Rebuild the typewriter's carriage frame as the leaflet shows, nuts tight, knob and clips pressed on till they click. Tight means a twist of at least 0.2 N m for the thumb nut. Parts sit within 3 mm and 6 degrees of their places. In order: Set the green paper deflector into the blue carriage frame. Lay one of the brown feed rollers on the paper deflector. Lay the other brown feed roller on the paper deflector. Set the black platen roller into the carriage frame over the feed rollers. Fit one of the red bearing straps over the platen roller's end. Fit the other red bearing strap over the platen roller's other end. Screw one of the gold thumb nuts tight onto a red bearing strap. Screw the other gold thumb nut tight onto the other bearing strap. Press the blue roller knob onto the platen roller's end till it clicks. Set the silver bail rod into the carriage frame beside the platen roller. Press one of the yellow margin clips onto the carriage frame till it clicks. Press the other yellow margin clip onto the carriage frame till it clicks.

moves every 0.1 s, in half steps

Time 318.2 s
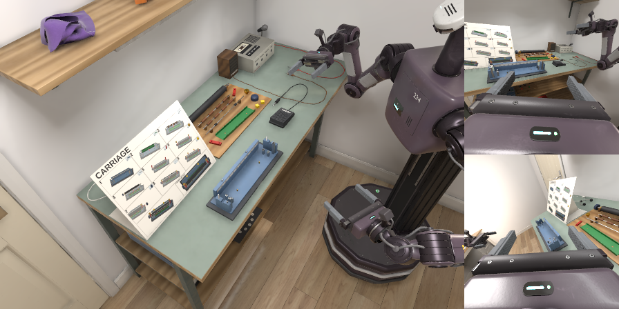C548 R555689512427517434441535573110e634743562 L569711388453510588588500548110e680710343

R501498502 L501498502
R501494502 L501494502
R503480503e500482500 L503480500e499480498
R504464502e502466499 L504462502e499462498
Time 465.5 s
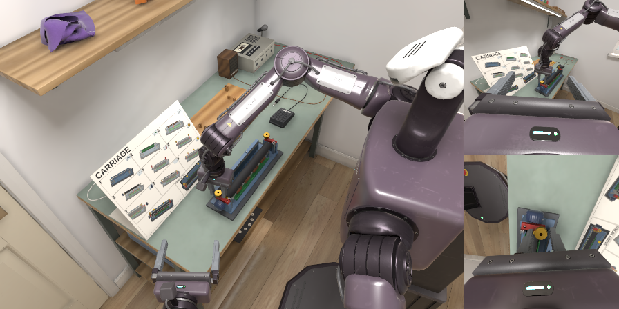C548 R474739413500600501404500527032e534631441 L464677337505510599600499495110e536676241

R503498500500450500500e498502494
R504498499500474500500
hold
hold
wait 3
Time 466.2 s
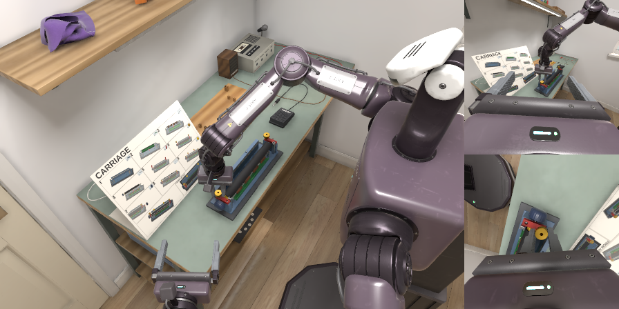C548 R474739413500600501401500510024e534631440 L464677336505510599600499495110e536676241

R503498500500518500500
R503498500500540500500
R501498502498568501500
R501500502498592501500
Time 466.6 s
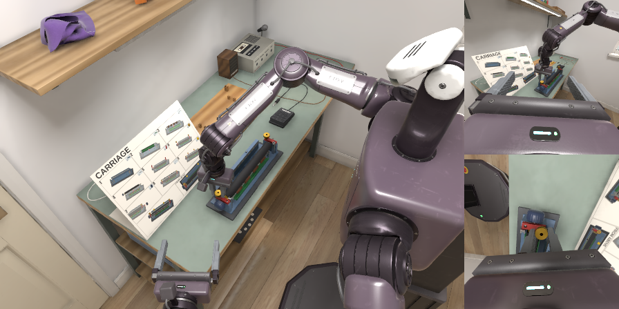C548 R474739413501600500408500540024e534634442 L464677337505510599600499495110e536676241

R501500502500604500500
R500498503500608500500
R500498503500608500500
R498498504500606500500
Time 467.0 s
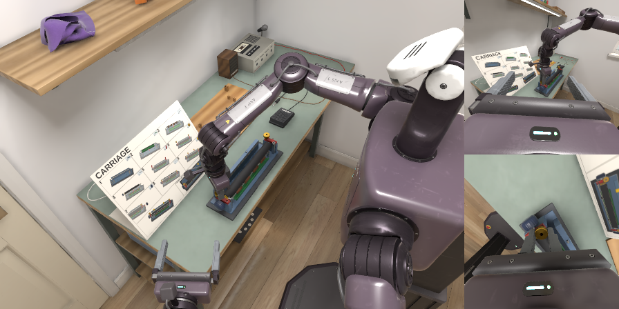C548 R475739412501600500465500594024e535640445 L464677336505509599600499495110e536676241

R498498504500606503500
R497498505500608503500e501512502
R498498507501608502500e496494493
R497498508501608502500
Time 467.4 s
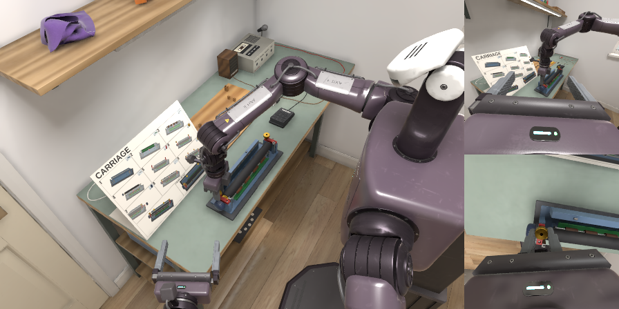C548 R475739412500600500544500590024e535643446 L465677336505509599600499495110e536676241

R497498508501608502500e497500497
R498498510501606502500e498496494
R498498510501606502500e499500498
R499498511500608500500e499500498
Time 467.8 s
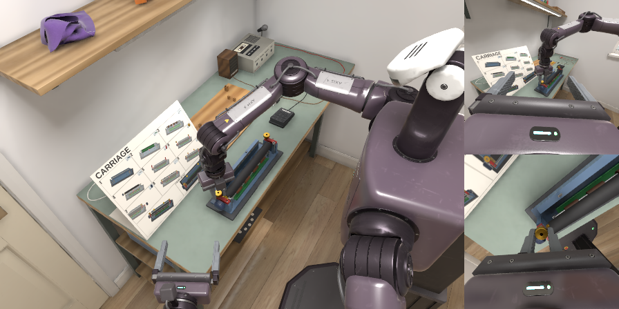C548 R474739411500600500595500530024e535644447 L464677336505509599600499495110e536676240

R499498511500608500500e497500497
R502498511503608500500e496496493
R502498511503608500500e497502497
R503498510502608499500e497504497
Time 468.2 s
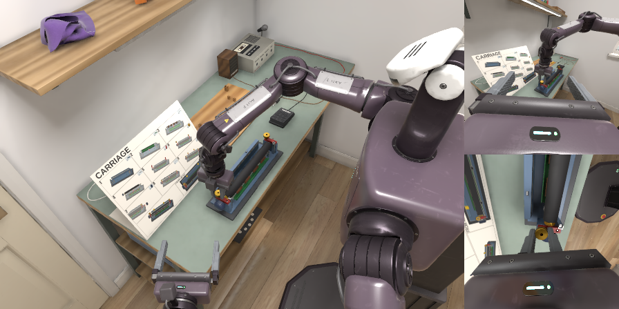C548 R474739412499600499587500451024e535644447 L464677336505509599600499495110e536676241

R503498510502608499500e496498495
R505498509502606499500e495494491
R505498509502606499500e495496491
R505498509502608499500e496500495
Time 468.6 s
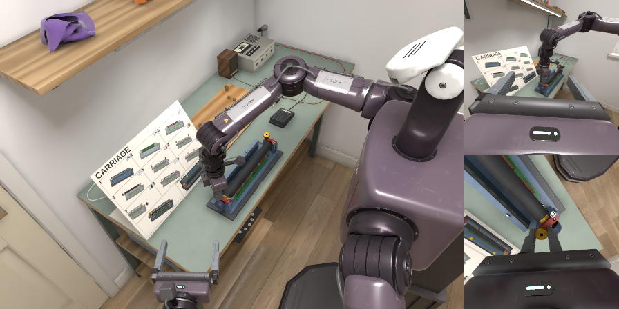C548 R474739412499600500524500403024e535643446 L464677336505510599600499495110e536676241

R506498508502608499500e496506493
R506498508502602499510e497514500
R506498508500578500509e497516497
R505498506500548500500 Le494494500
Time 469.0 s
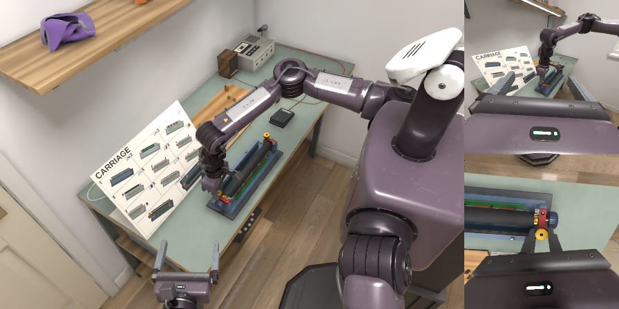C548 R474739412499600501453500412024e535645447 L464677336505509599600499495110e536675241

R507498505500510500500e496502493
R507498505502472499500 Le496506501
R500498500500432500500e494482490
R503502500499406498500
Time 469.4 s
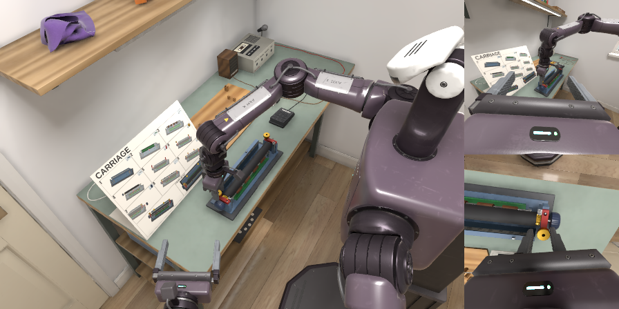C548 R474739413500600501470501405033e535644447 L465677337505510599600499495110e536676241

R501496502500396500500
R506500500500394500500e494470484
R506498500500394500500
R503498500501394502500
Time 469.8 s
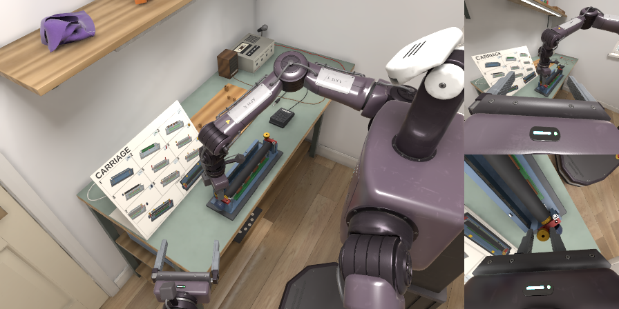C548 R474739413500600500548500412033e534638445 L464677337505510599600500495110e536676241

R503500500500394500500
R501498502500394500500e495472478
R501498502500394500500e496480483
R503498500500394500500e497494490
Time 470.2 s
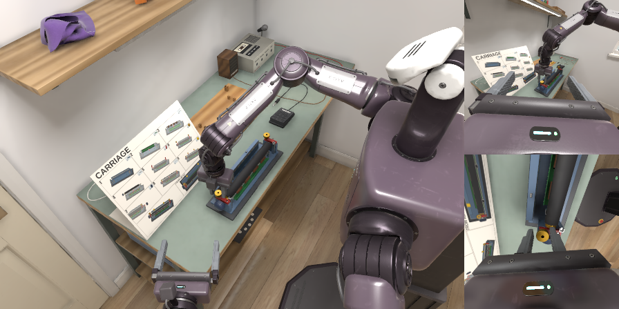C548 R474739413500600500597500475033e534632441 L464677336505509599600499495110e536676241

R503498500500394500500e498500494
R504498502501394502500e497504497
R504500502500394500500e499504498
R503498500500394500500e498500494
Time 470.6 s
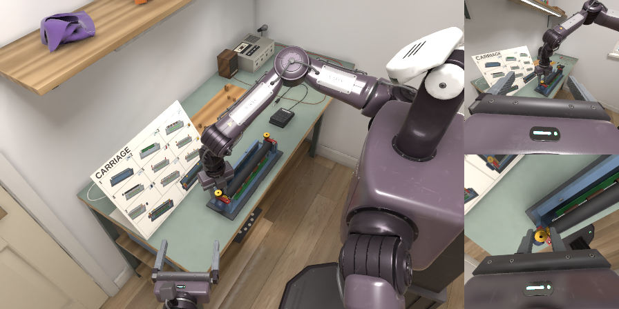C548 R474739413500600500584500554033e534632441 L464677337505510599600499495110e536676241

R503498500500394500500e498500494
R503498500500394500500e497504497
R503500500500394500500e497504497
R503500503500394500500e498500494
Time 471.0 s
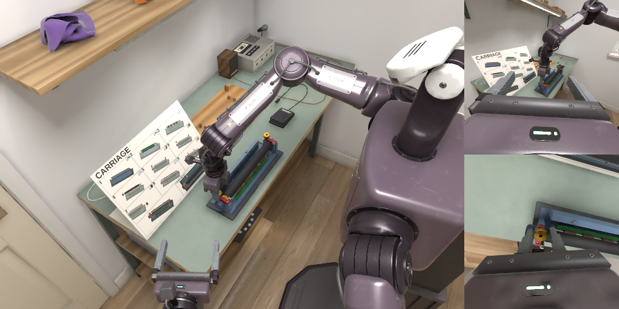C548 R474739413500600500519500598033e534632441 L464677336505509599600499495110e536676241

R504498502500394500500e498500494
R503498500500394500500e497506497
R503498500498394501500e497510500
R503498500500394500500e497506497
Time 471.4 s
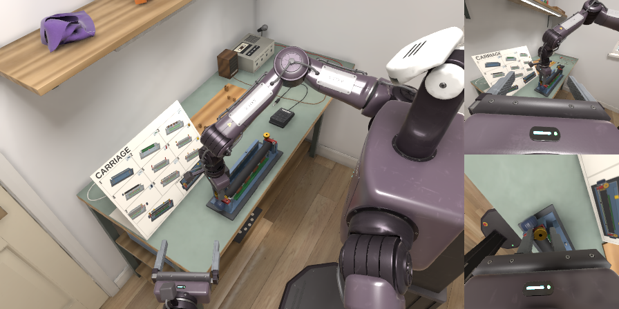C548 R474739413500600500442500581033e534632441 L464677336505509599600499495110e536676241

R503498500500394500500e496502493
R503498500500398500467e496500493
R504498502500420500500
R503498503500448500500e498500494
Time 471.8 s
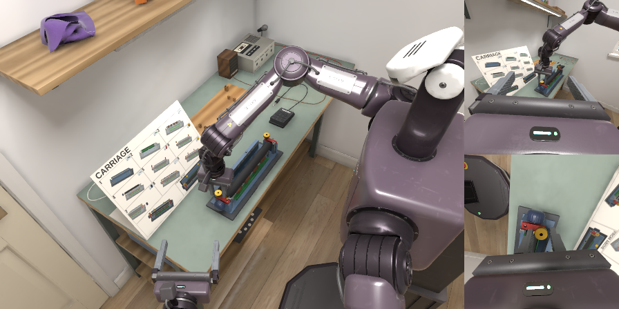C548 R474739413500600501402500521033e534631441 L464677336505509599600499495110e536676241

R503500500500476500500
R503500500500494500500
hold
hold
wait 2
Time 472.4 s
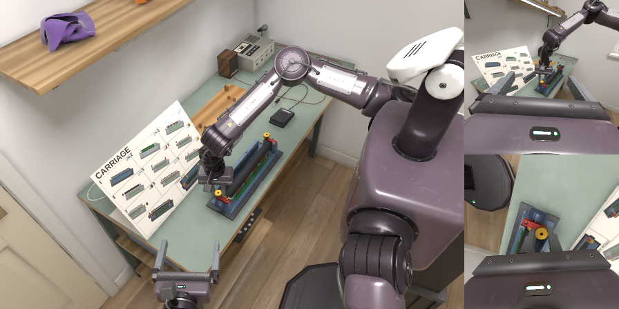C548 R474739413500600501401500511024e534631441 L464677336505509599600499495110e536676241

R503500500500518500500
R503500500500540500500
R503500500498568501500
R501500502498594501500
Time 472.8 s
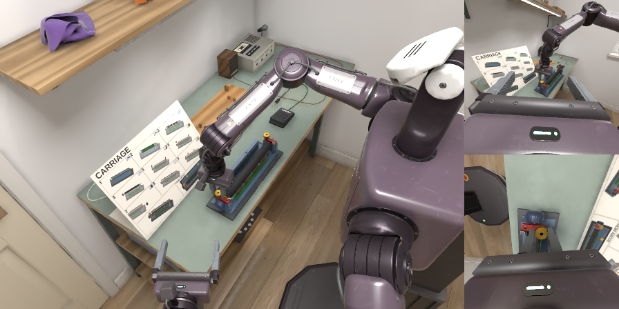C548 R474739413500600500412500548024e534634442 L464677336505510599600499495110e536676241

R500500500498606501500
R498500501500608500500
R498500501500608500500
R497500503498608501500
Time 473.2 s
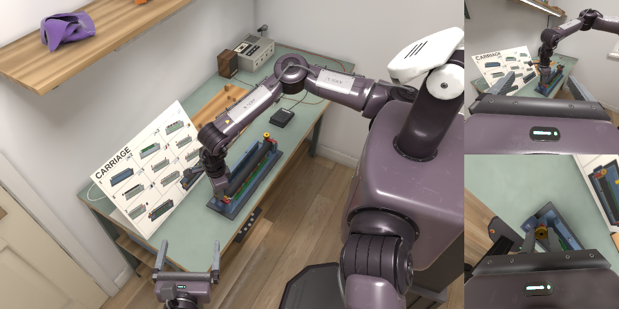C548 R475739412501600500474500597024e534640445 L465677336505509599600499495110e536676241

R497500505500608503500e502524506
R497500505500608503500e501512502
R495500507500608503500e500504500
R497500508501610502500e498504501
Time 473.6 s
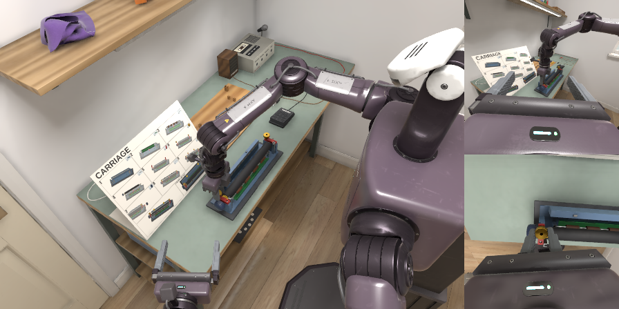C548 R475739412501600500552500585024e535643446 L465677336505509599600500495110e536676241

R497500508501610502500e497498497
R498500510501610502500e499498498
R498500510501608502500e499502496
R499500511501608502500e499500498
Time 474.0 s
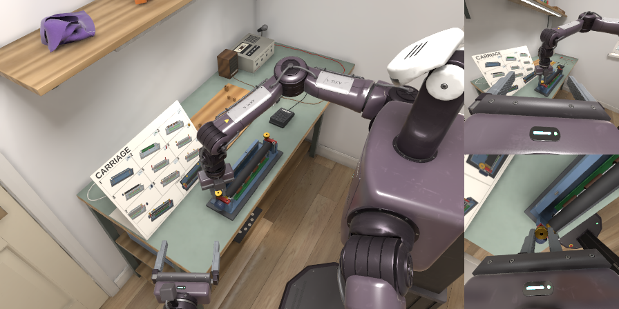C548 R474739411500600499598500521024e535643446 L464677336505509599600499495110e536676241

R500500513501610502500e499504498 Le497496500
R500500513503610500500e497500497
R503500513502608499500e498506494
R503500513502608499500e497504500
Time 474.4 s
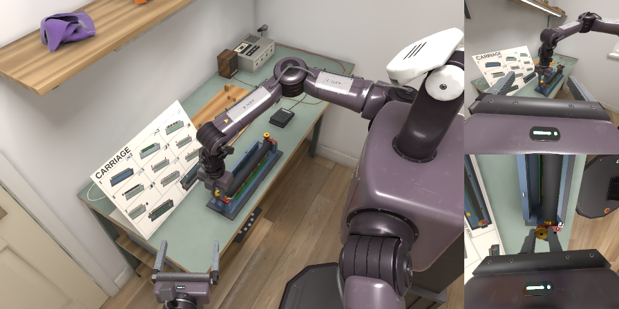C548 R474739412499600500582500443024e535644447 L464677336505509599600499495110e536676241

R505500512502610499500e496500493
R506500510502610499500e496500493
R506500510502608499500e496498495
R508500509502608499500e496498495
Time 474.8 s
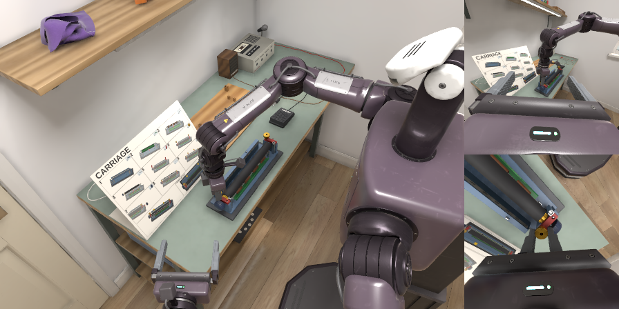C548 R473739412499600500514500401024e535643446 L464677336505510599600499495110e536676241

R508500509502608499500e496506493
R509500508499604498510e500512500
R508500506499580498509e498518501
R508500506502550499500e496516498
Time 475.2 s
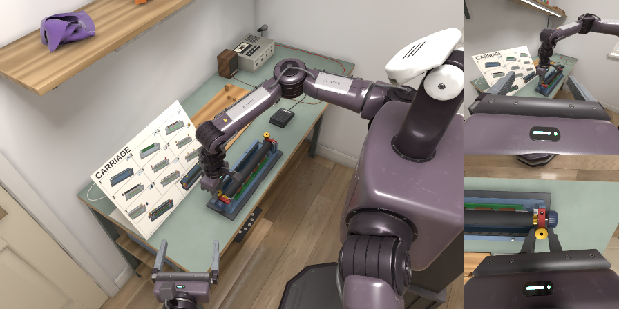C548 R473739413499600500450500413024e535645447 L464677337505509599600499495110e536676241

R507500505502510499500e495502491
R507500502500472500500
R503498500500434500500
R501498502500408500500
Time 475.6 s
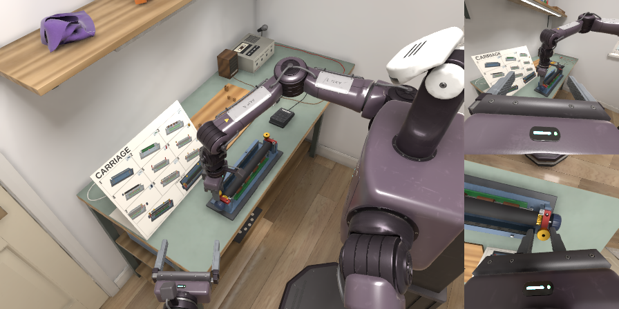C548 R474739413500600501479501402033e535644447 L465677337505510599600499495110e536676241

R501498502500396500500
R503498500500394500500e493474482
R503498500500394500500
R504498502500394500500
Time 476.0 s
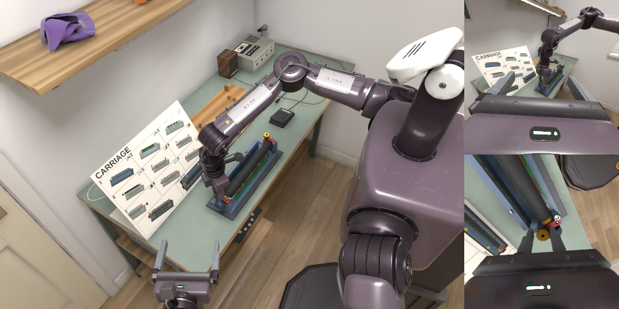C548 R474739413500600500557500418033e534638445 L464677336505509599600499495110e536676241

R504498502500394500500e496472483
R503498500501394502500
R503498500501394502500
R503498500500394500500e497492490
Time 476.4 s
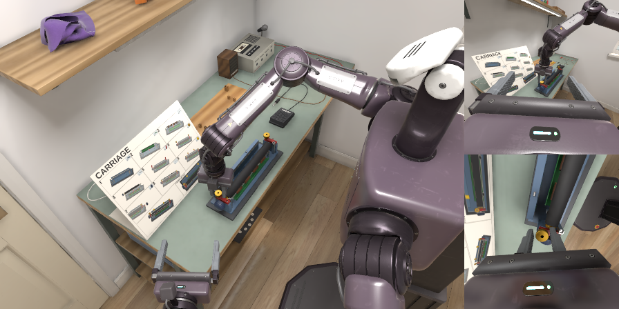C548 R474739413499600501599501485033e534632441 L464677336505509599600499495110e536676241

R504498502500394500500e496500493
R504500502500394500500e499504498
R503498500500394500500e497506497
R501498502500394500500e498500494
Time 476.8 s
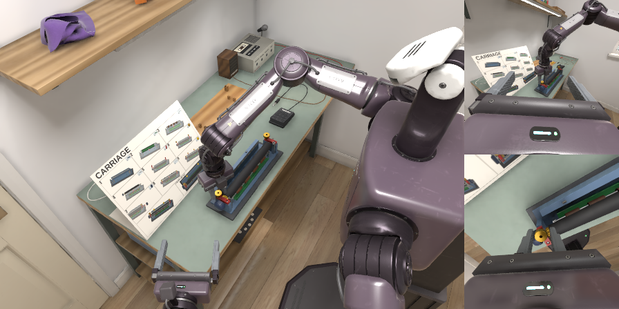C548 R474739413500600500579500562033e534632441 L464677337505510599600499495110e536676241

R503498500500394500500e498500494
R503498500500394500500e497504497
R503500500500394500500e497506497
R503500503500394500500e498502494
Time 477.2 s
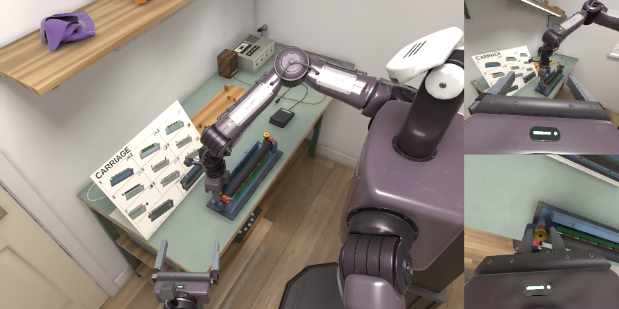C548 R474739413500600500509500600033e534632441 L464677336505510599600499495110e536676241

R504500502500394500500e498500494
R503498500498394501500e497502497
R503498500498394501500e497504497
R503498500500394500500e497508497
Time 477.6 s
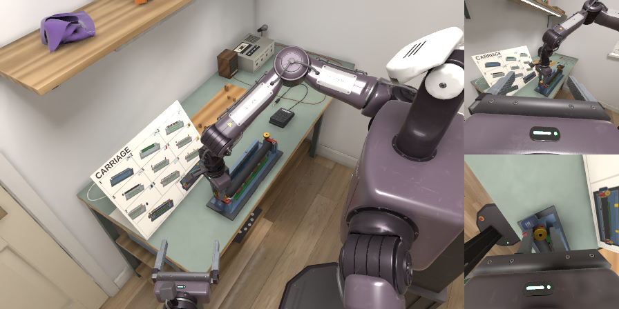C548 R474739413500600500433500575033e534632441 L464677336505510599600499495110e536676241

R503498500500394500500e496508495
R503498503500398500467e496500493
R503498503500422500500
R503498500500450500500e498502494
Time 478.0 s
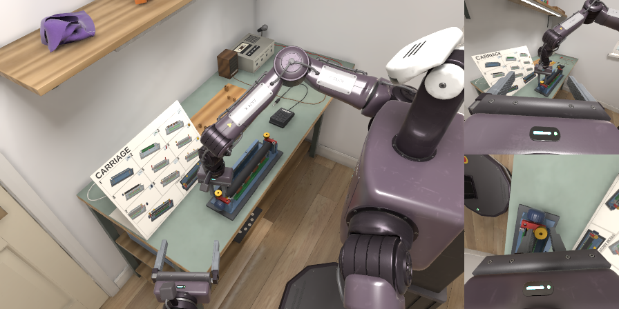C548 R474739413501600501402501517033e533631440 L464677336505510599600499495110e536676241

R504498499498474501500
R504500502
hold
hold
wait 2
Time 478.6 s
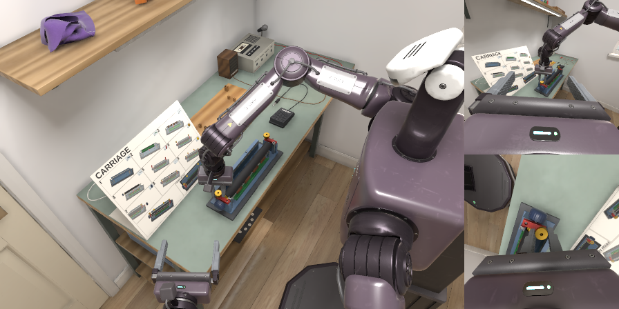C548 R474739413500600500401500510024e534632441 L464677336505509599600499495110e536676241

R501500502500518500500
R501500502500540500500
R501500502500568500500
R501500502500594500500
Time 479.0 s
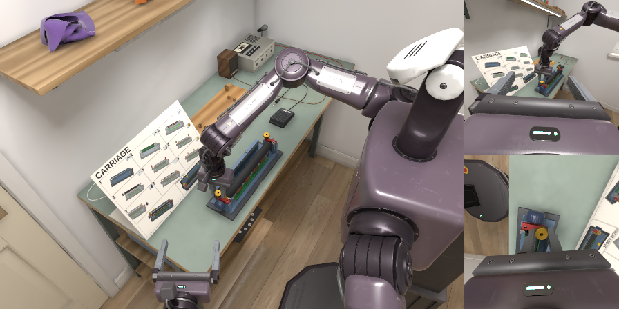C548 R474739413500600500408500539024e534634442 L465677336505510599600499495110e536676241

R501500502500606500500
R500500503500608500500
R500500503500608500500
R498498504500608500500
